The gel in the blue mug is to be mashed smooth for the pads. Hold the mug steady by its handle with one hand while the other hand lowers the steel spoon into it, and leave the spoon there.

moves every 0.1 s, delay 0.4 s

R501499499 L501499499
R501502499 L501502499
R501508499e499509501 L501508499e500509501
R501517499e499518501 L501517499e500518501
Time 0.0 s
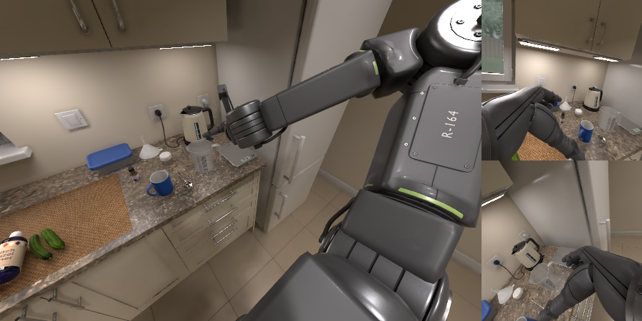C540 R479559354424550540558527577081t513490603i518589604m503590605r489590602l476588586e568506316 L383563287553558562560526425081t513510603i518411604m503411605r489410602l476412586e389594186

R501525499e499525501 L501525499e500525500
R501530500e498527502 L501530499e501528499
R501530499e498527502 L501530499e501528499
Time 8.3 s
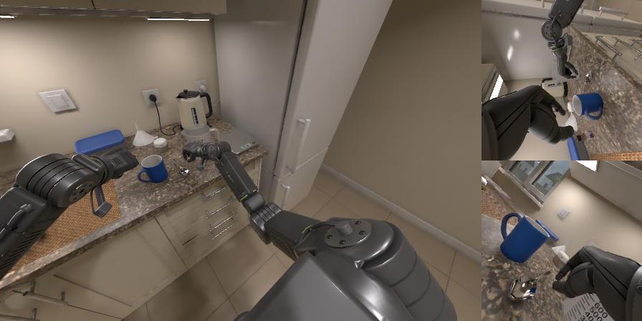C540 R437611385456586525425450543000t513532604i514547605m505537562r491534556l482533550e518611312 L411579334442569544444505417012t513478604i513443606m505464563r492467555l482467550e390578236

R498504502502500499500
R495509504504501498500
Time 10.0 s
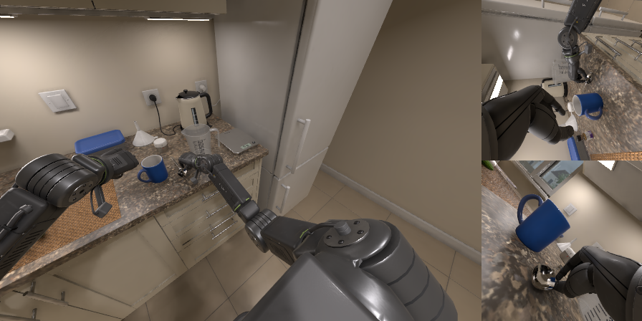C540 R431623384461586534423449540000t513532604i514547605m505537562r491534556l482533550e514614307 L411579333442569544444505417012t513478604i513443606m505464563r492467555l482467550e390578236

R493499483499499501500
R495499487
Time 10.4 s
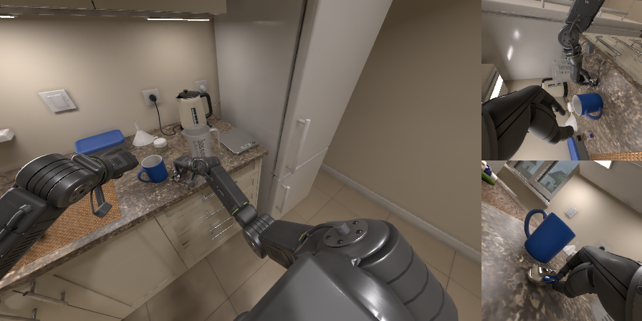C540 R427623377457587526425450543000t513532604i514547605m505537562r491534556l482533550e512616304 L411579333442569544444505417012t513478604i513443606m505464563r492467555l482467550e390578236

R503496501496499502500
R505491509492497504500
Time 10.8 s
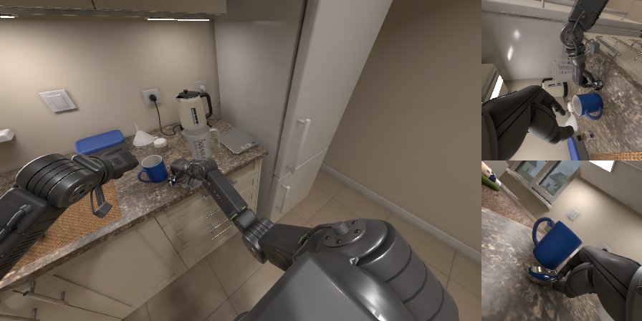C540 R425623372456587524425450543000t513532604i514547605m505537562r491534556l482533550e512617302 L411579333442569544444505417012t513478604i513443606m505464563r492467555l482467550e390578236

R491484525486495508500
R483489526488496507500
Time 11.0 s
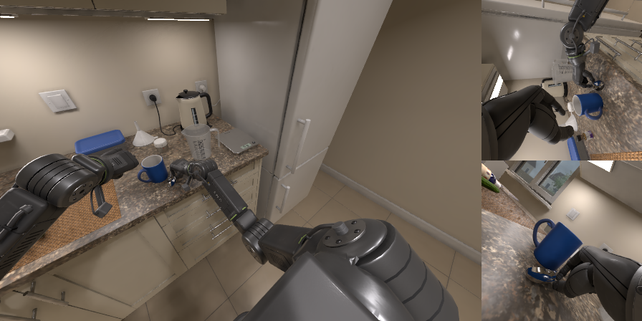C540 R425623372456587523425450544000t513532604i514547605m505537562r491534556l482533550e512617302 L411579333442569544444505417012t513478604i513443606m505464563r492467555l482467550e390578236

R478494524491497505500
R476499519
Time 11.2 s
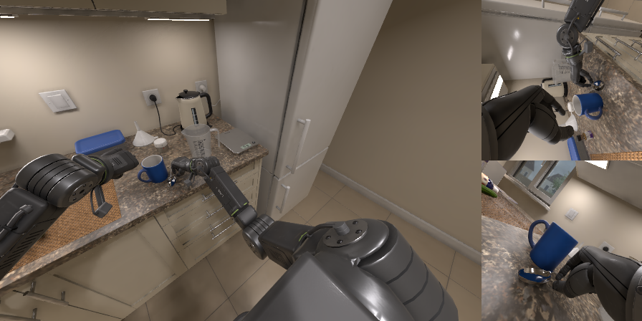C540 R426621374453586516425451545000t513532604i514547605m505537562r491534556l482533550e512615305 L411579333442569544444505417012t513478604i513443606m505464563r492467555l482467550e390578236

R477501516
R481502511
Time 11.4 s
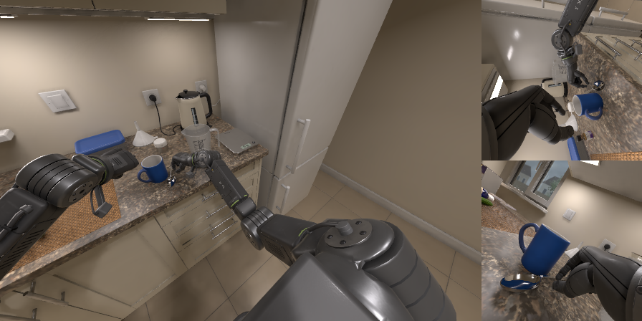C540 R424618378448585507426451547000t513532604i514547605m505537562r491534556l482533550e510611310 L411579333442569544444505417012t513478604i513443606m505464563r492467555l482467550e390578236

R485502506
R492501503
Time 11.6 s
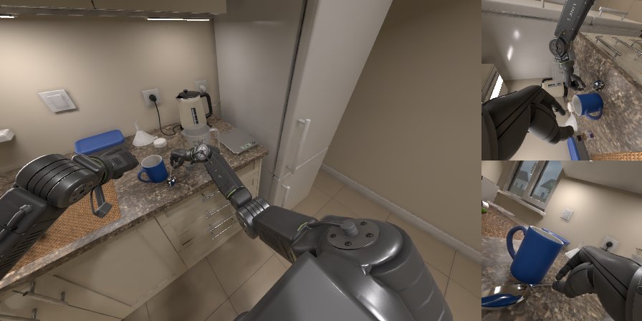C540 R421617382445584500427452548000t513532604i514547605m505537562r491534556l482533550e506605314 L411579333442569544444505417012t513478604i513443606m505464563r492467555l482467550e390578236

R497500500
hold
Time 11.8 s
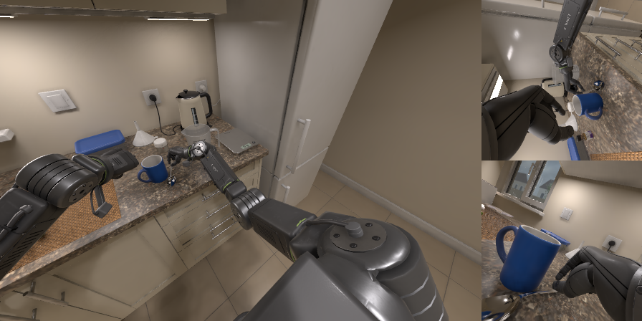C540 R416617386444583498427452549000t513532604i514547605m505537562r491534556l482533550e503599317 L412579333442569544444505417012t513478604i513443606m505464563r492467555l482467550e390578236

hold
hold
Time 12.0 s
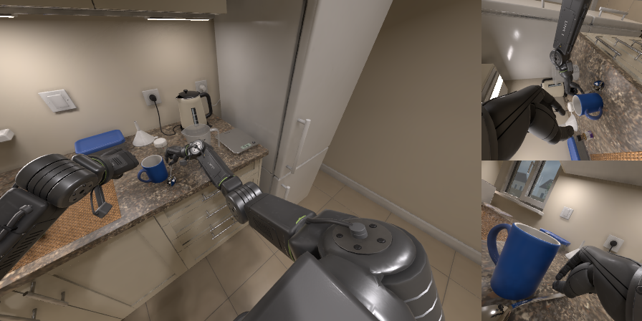C540 R413618387444583499427452549000t513532604i514547605m505537562r491534556l482533550e500595319 L412579333442569544444505417012t513478604i513443606m505464563r492467555l482467550e390578236

hold
hold
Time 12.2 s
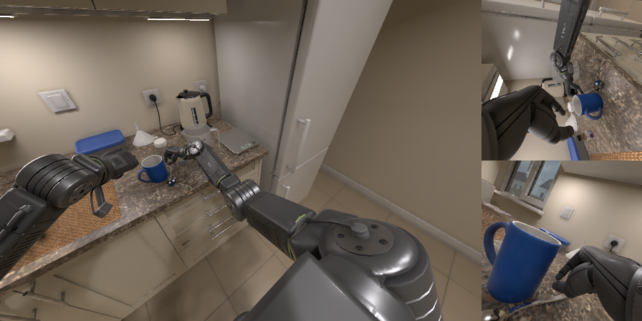C540 R412618388445583499427452549000t513532604i514547605m505537562r491534556l482533550e499593319 L412579333442569544444505417012t513478604i513443606m505464563r492467555l482467550e390578236

R501499498
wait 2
R497502498499499497500
R494505499498498494500
R493508499498498492500
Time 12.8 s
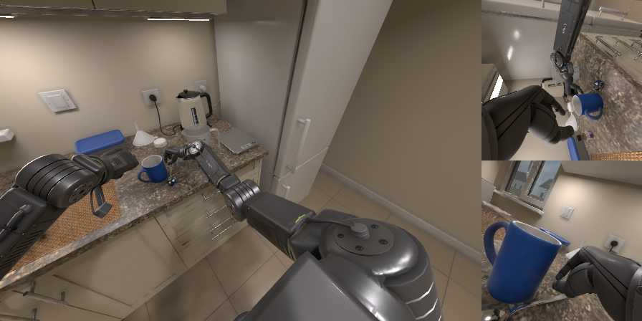C540 R412618388445583499427452549000t513532604i514547605m505537562r491534556l482533550e499594319 L412579333442569544444505417012t513478604i513443606m505464563r492467555l482467550e390578236

R495510499498498493500
R498509498499499495500
R500507498
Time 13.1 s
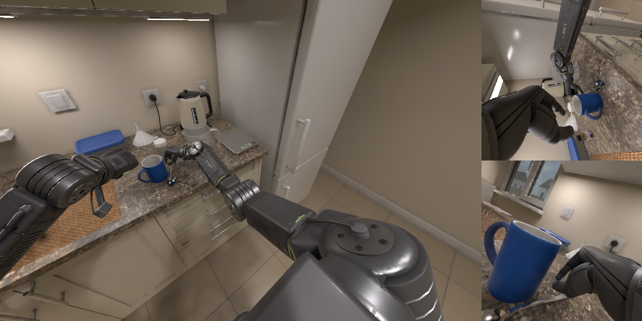C540 R412619388445584499427453549000t513532604i514547605m505537562r491534556l482533550e499593319 L412579333442569544444505417012t513478604i513443606m505464563r492467555l482467550e390578236

R503504498502500498500
R507501499504500499500
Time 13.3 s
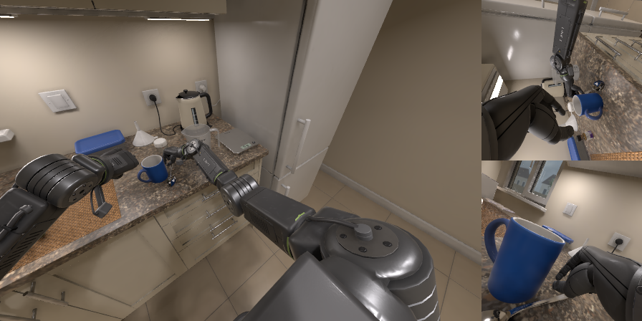C540 R410620388449586497424457548000t513532604i514547605m505537562r491534556l482533550e496588321 L412579333442569544444505417012t513478604i513443606m505464563r492467555l482467550e390578236

R512499500509500498500
R518498500513500497500
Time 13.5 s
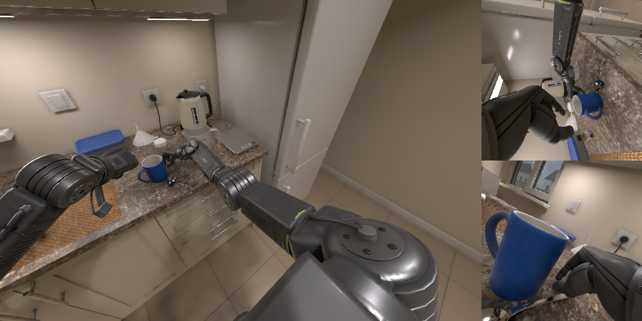C540 R410622388452588495422460548000t513532604i514547605m505537562r491534556l482533550e495584322 L412579333442569544444505417012t513478604i513443606m505464563r492467555l482467550e390578236

R525499499517500496500
R531499497519500496500e536539492
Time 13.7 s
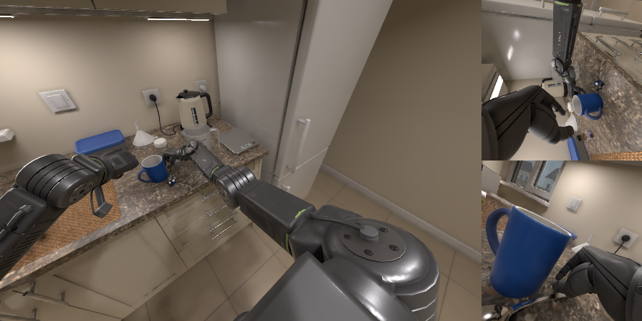C540 R410623388453588496421461548000t513532604i514547605m505537562r491534556l482533550e494583322 L412579333442569544444505417012t513478604i513443606m505464563r492467555l482467550e390578236

R535499494519499497500
R536499490517499497500
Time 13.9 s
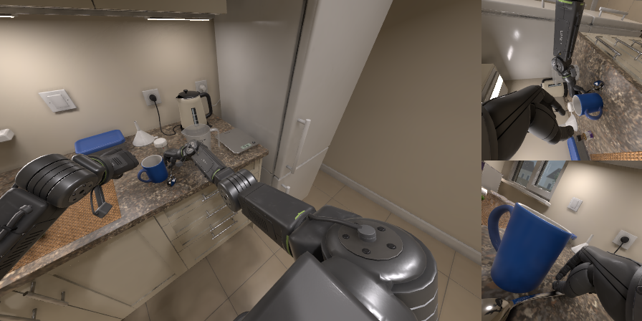C540 R411624388454589499421459546000t513532604i514547605m505537562r491534556l482533550e496587321 L412579333442569544444505417012t513478604i513443606m505464563r492467555l482467550e390578236

R536499487514498498500 L502501499500500501500
R535500485511498499500 L503504500501500502500
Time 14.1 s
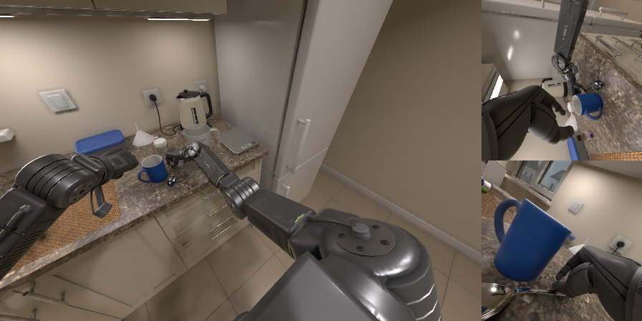C540 R415623389456590508420457542000t513532604i514547605m505537562r491534556l482533550e500594320 L412579333442569544444505417012t513478604i513443606m505464563r492467555l482467550e390578236

R534500482508497501500 L505509502502500503500
R532500479505496502500 L507514504503500504500
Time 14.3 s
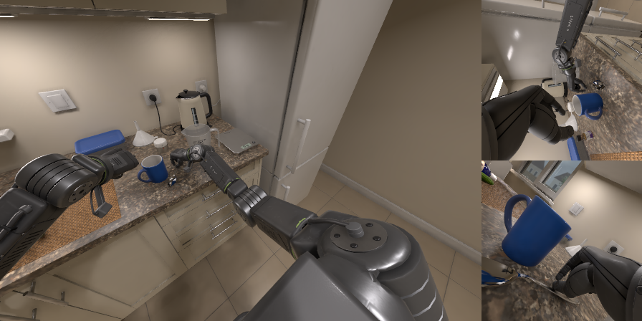C540 R421623389458589519419454537000t513532604i514547605m505537562r491534556l482533550e508601318 L412579333442569544444505417012t513478604i513443606m505464563r492467555l482467550e390578236

R529500476501495504500 L508518505503500506500
R526500473499494505500 L509521506504500507500
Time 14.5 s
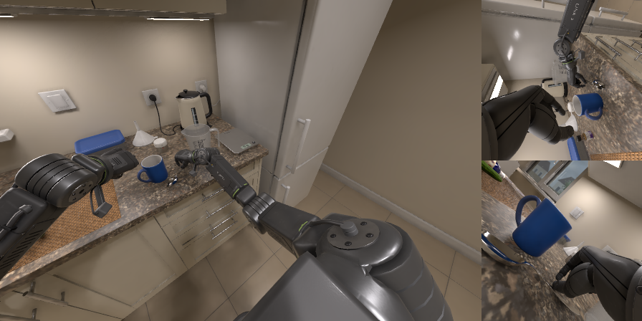C540 R427623387460587527418452532000t513532604i514547605m505537562r491534556l482533550e514607316 L412579333442569544444505417012t513478604i513443606m505464563r492467555l482467550e390578236

R522500471496493506500 L508522507504500508500
R518500470494492507500 L508523508504500508500
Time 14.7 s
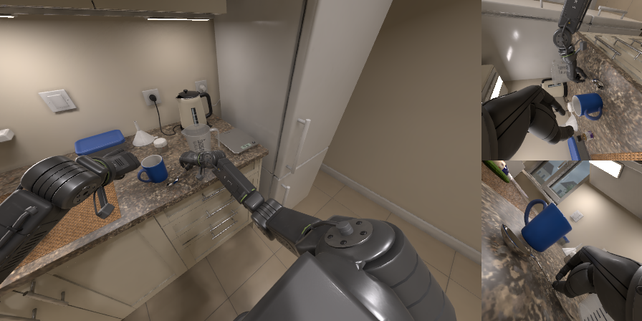C540 R433623385459586531418451528000t513532604i514547605m505537562r491534556l482533550e521611314 L412580334441568544444505417012t513478604i513443606m505464563r492467555l482467550e390579236

R513499472493492508500 L505523509505500508500
R508499476493492508500 L504523509505500509500
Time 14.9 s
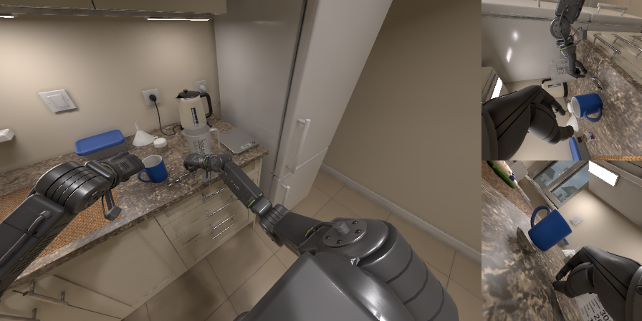C540 R438623381457584532418449524000t513532604i514547605m505537562r491534556l482533550e527614311 L413583335439565545444505417012t513478604i513443606m505464563r492467555l482467550e391581237

R505500482494494506500 L501523510505500509500
R503499488496495504500 L499523510505500510500
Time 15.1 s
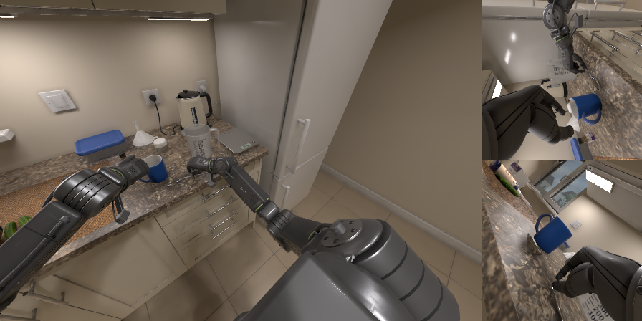C540 R442623376453583529419446522000t513532604i514547605m505537562r491534556l482533550e532617308 L415587336436561547444504418012t513478604i513443606m505464563r492467555l482467550e393583237

R503496494e505498502 L497523511505501510500
R505492498499498502500 L494521511506501510500
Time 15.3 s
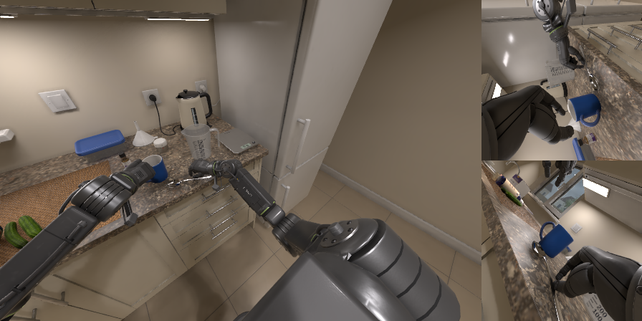C540 R444623371448582523420444520000t513532604i514547605m505537562r491534556l482533550e536618306 L415591338433557548444503418012t513478604i513443606m505464563r492467555l482467550e394586237

R511489498500498504500 L492520511506501510500
R519489496501498507500 L490518511505500509500
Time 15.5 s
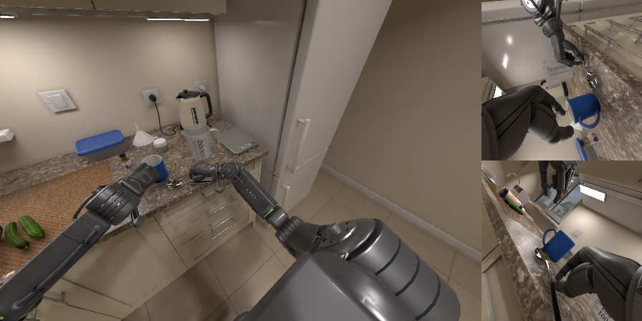C540 R445623367443581518422441519000t513532604i514547605m505537562r491534556l482533550e538619305 L416595340430551550443502418012t513478604i513443606m505464563r492467555l482467550e396588238

R527491493502498508500 L490515510504500507500
R531495491502497508500 L490512508
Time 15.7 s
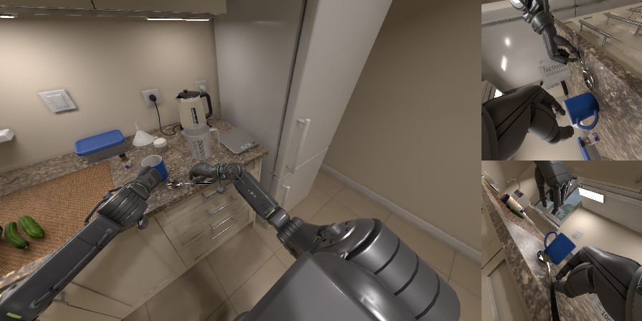C540 R446623366442580515422440519000t513532604i514547605m505537562r491534556l482533550e539619304 L415599342427546551443501418012t513478604i513443606m505464563r492467555l482467550e397591238

R532499490502497507500 L492508505
R530502490501498506500 L493505503
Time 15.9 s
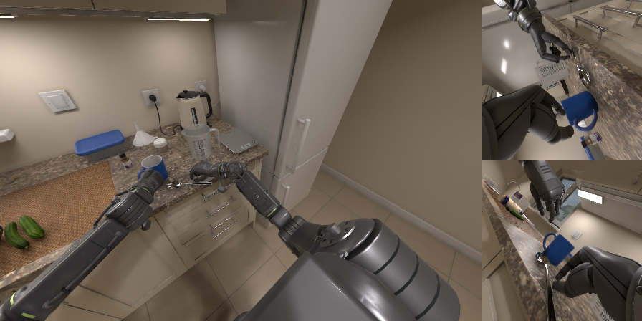C540 R447621366441579514423439518000t513532604i514547605m505537562r491534556l482533550e540619305 L414603345425539553443501418012t513478604i513443606m505464563r492467555l482467550e399593237

R525503491501499505500 L496502502
R519503493
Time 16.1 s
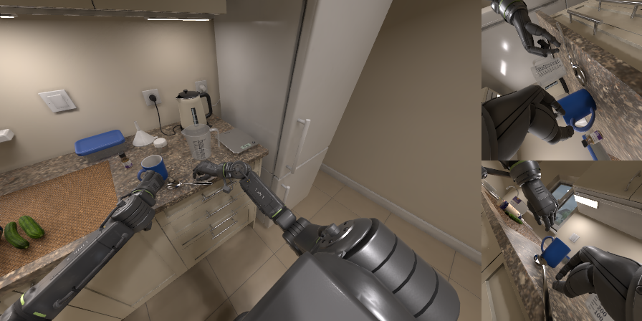C540 R451619365437576514426435517000t513532604i514547605m505537562r491534556l482533550e544620303 L412606347423534554443500418012t513478604i513443606m505464563r492467555l482467550e400594237

R511502495500499502500
R505501497
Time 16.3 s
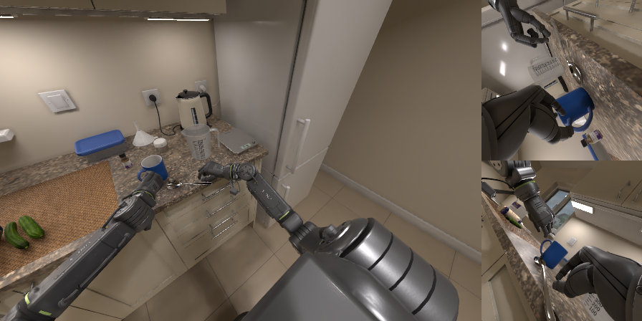C540 R457619363433573514429431514000t513532604i514547605m505537562r491534556l482533550e548620300 L410608348423533554443500418012t513478604i513443606m505464563r492467555l482467550e400595238

hold
hold
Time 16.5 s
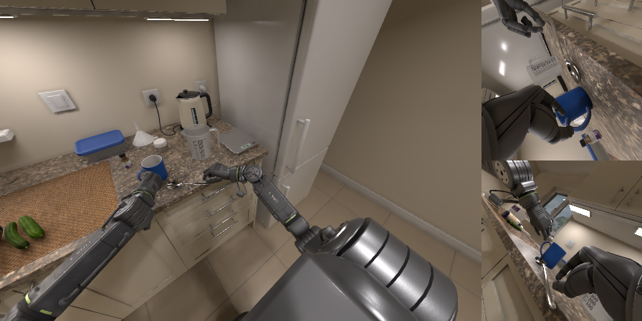C540 R462619362431571514431429514000t513532604i514547605m505537562r491534556l482533550e552621297 L409608349423533554443500418012t513478604i513443606m505464563r492467555l482467550e400595238

hold
hold
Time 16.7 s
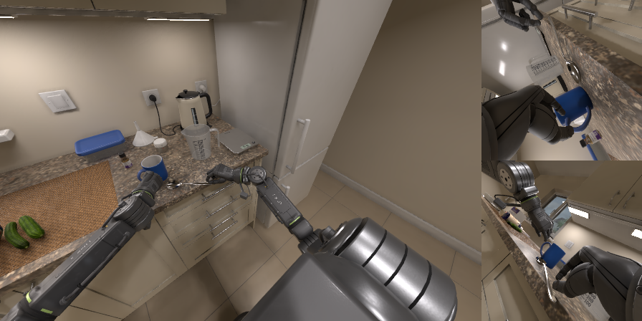C540 R464620361430570514432428513000t513532604i514547605m505537562r491534556l482533550e553622296 L409608349423533554443500418012t513478604i513443606m505464563r492467555l482467550e400595238

R500500499
R499500499
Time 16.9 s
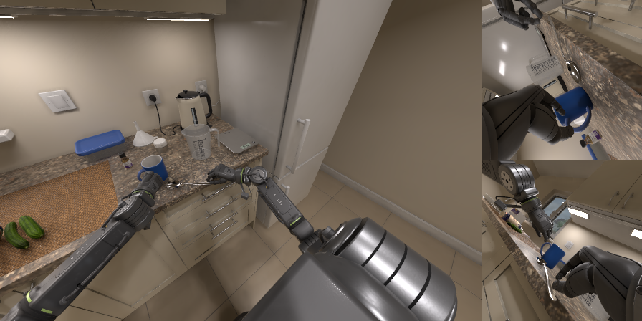C540 R464620361429569513432428513000t513532604i514547605m505537562r491534556l482533550e553622295 L409608349423533554443500418012t513478604i513443606m505464563r492467555l482467550e401595238

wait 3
R502500499502499502500t500496500i499503500 L498500500
R505502499504498505500t500491500i499509500 L495501501
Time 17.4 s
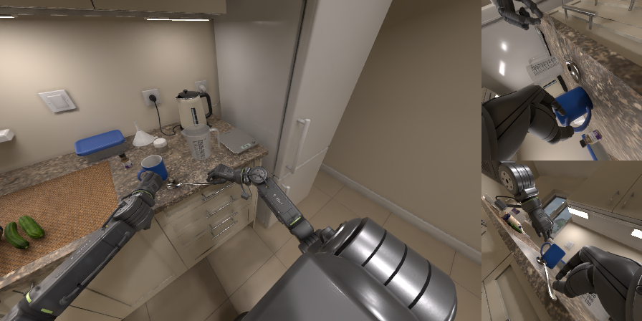C540 R464620361429569513432428513000t513532604i514547605m505537562r491534556l482533550e553622295 L409608349423533554443500418012t513478604i513443606m505464563r492467555l482467550e401595238

R508505499506498508500t500489500i499511500 L492502503
R509507499508497511500t500491500 L490503505
R509509499509496514500 L490503506
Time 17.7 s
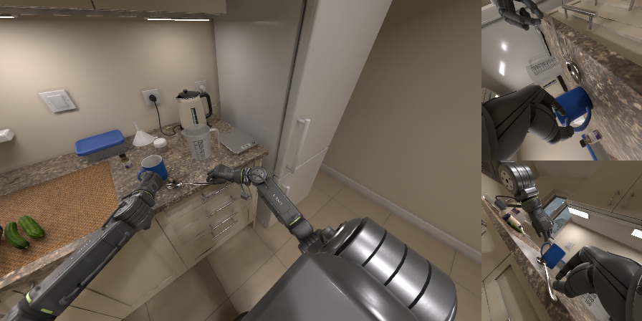C540 R464620361429569513432428513000t513532604i514547605m505537562r491534556l482533550e553622296 L409608349423533554443500418012t513478604i513443606m505464563r492467555l482467550e401595238

R508510500511496516500i500502500 L489504507
R506511501511496517500 L488504507
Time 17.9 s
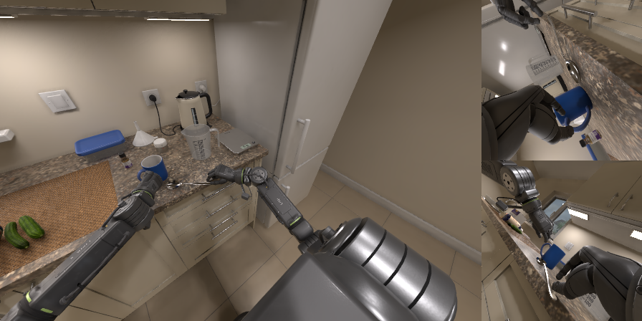C540 R465621361428568514433426511002t513529604i513550605m505537562r491534556l482533550e553622295 L408609349423533554443500418012t513478604i513443606m505464563r492467555l482467550e401595238

R503511502511496516500 L488504507
R498509503510496514500 L489504506
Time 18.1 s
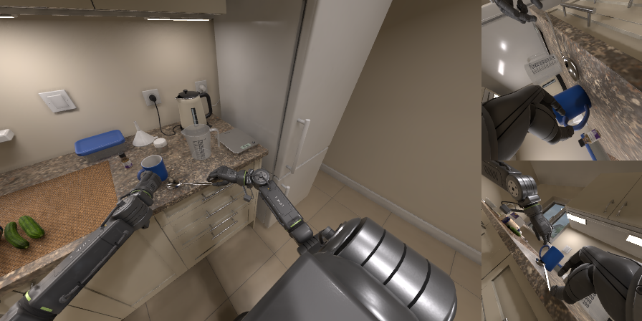C540 R466622361423562515438422507012t512522604i513557605m505537562r491534556l482533550e552623293 L407609350423533554443500418012t513478604i513443606m505464563r492467555l482467550e400595238

R494507503508497511500 L489504506
R490504503505498507500 L491503505
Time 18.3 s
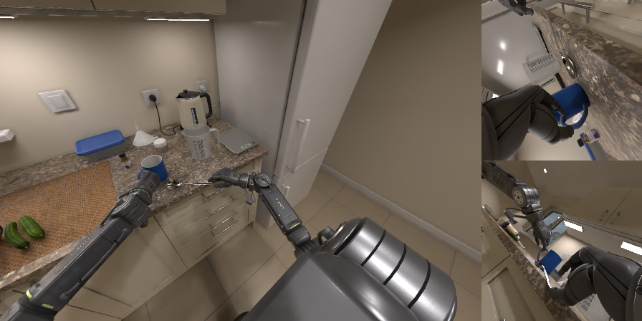C540 R468623362417554517445416500014t512520604i513558605m505537562r491534556l482533550e548625291 L405610352423533554443500418012t513478604i513443606m505464563r492467555l482467550e401594239

R489502503 L492502504
R490501502 L495501503
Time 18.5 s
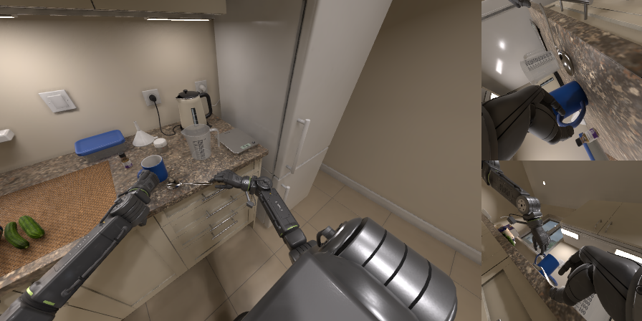C540 R468625362412544518454411494015t513520604i513558605m505537562r491534556l482533550e544626290 L403611353423533554443500418012t513478604i513443606m505464563r492467555l482467550e401594240

R493500502 L496501502
hold
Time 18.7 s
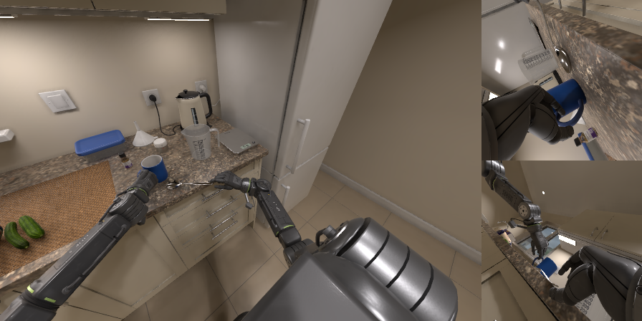C540 R467626363408536518462408488015t513520604i513558605m505537562r491534556l482533550e541625291 L401612355423533554443500418012t513478604i513443606m505464563r492467555l482467550e401594240

R498499500
hold
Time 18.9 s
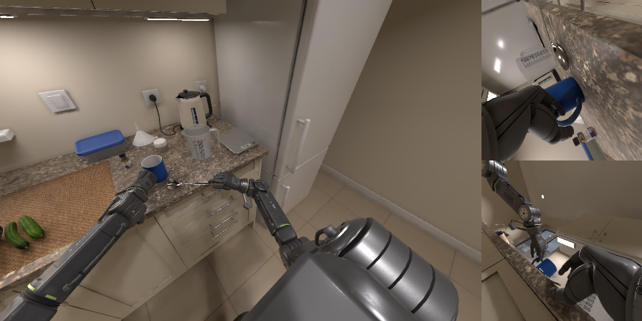C540 R465627363407533518465408486015t513520604i513558605m505537562r491534556l482533550e538625293 L399612356423533554443500418012t513478604i513443606m505464563r492467555l482467550e402593241

hold
hold
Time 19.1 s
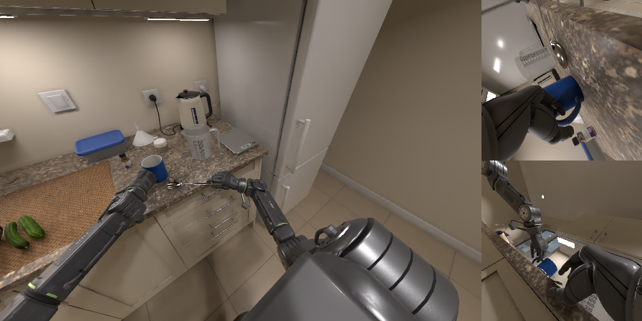C540 R464627364407533518465408486015t513520604i513558605m505537562r491534556l482533550e537625293 L398613356423533554443500418012t513478604i513443606m505464563r492467555l482467550e402593241

Rt500505500i500496500 L500499498t500496500i501506500
hold
